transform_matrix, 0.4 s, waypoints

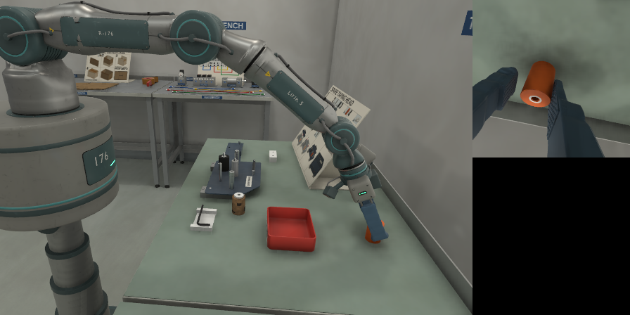R 874 -27 884, 45 -3 -89, 5 100 0, 45. Base. Camera 615 -716 1324, -12 92 -38, 99 13 1
matrix: -0.890 0.052 0.453 0.874 0.046 0.999 -0.025 -0.027 -0.454 -0.002 -0.891 0.884; gripper: 0.045
base: 0.000 0.000 0.000

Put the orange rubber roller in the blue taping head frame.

matrix: -0.890 0.052 0.453 0.875 0.046 0.999 -0.026 -0.027 -0.454 -0.002 -0.891 0.884; gripper: 0.028
